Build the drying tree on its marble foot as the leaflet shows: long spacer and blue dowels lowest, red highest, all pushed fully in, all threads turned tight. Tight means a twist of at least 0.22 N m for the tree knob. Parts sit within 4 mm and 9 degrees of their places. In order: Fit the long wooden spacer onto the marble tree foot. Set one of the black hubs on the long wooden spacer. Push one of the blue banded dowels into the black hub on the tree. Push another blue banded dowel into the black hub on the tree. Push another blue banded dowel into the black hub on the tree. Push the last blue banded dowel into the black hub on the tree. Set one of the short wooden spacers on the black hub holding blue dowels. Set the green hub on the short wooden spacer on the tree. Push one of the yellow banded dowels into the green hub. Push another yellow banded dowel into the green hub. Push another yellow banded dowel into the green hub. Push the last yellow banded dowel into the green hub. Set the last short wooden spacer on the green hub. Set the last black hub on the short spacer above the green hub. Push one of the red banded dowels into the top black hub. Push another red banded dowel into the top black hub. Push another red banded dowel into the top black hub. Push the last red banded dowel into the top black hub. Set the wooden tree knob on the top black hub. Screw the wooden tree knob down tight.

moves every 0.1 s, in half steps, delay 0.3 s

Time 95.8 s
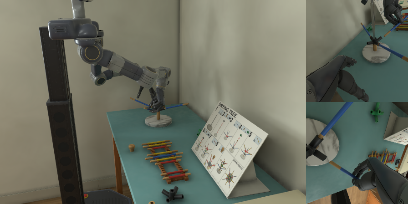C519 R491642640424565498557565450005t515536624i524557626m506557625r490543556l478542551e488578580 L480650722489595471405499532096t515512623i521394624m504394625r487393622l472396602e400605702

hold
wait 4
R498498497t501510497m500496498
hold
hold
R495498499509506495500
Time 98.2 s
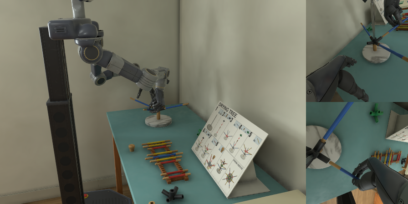C519 R491643642427568507558566452005t515536624i524557626m506557625r490543556l478542551e488580576 L480650722489595471405499532096t515512623i521394624m504394625r487393622l472396602e400605702

R499500503
hold
hold
hold
hold
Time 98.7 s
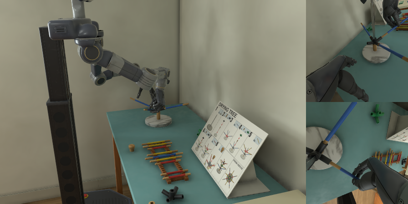C519 R492644643427568507558566452005t515536624i524557626m506557625r490543556l478542551e488579578 L480650722489595471405499532096t515512623i521394624m504394625r487393622l472396602e400605702

hold
R498500501
R499502503
R502502508500498500500
R503504510t500509497i499494497
R505504511
R505504511
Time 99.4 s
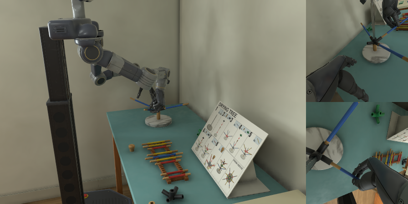C519 R492644644427568507558566452005t515536624i524557626m506557625r490543556l478542551e488579579 L480650722489595471405499532096t515512623i521394624m504394625r487393622l472396602e400605702

R505504511
R503504510
R503502510
R502502508
R500502504
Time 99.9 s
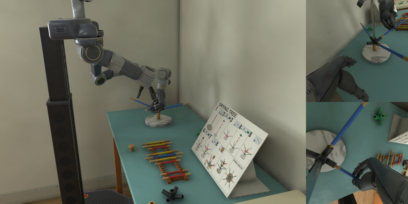C519 R494645647427568506558566452005t515536624i524556625m506557625r490543556l478542551e487578584 L480650722489595471405499532096t515512623i521394624m504394625r487393622l472396602e400605702

hold
hold
hold
Rt502510497i499495499 Lr500502500
Li501500500m501500500r500520501l501508504
Li502500500r501551487l503537506
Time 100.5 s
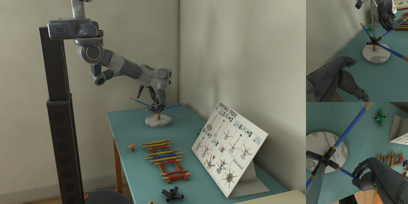C519 R494646649427568506558566452005t514536624i524556625m506557625r490543556l478542551e486577587 L480650722489595471405499532096t515512623i521394624m504394625r487393622l472396602e400605702

Li502500500m502500500r502562457l507561486
Lr502541448l506552460
Ll504525456
Ll501504474
hold
